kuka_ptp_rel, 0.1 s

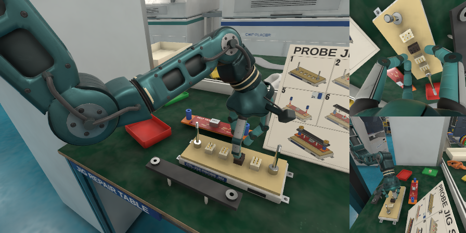R joints 33 12 95 -21 -72 -148, 416 -262 83, 0 0 -100, -42 91 0, 31, tips 0 -9 153, 44 25 152, -11 7 154. Torso joints 766. Base. Camera 9 -303 408, 73 42 -53, 46 -89 -8

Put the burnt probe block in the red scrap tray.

GRIP(28.6)
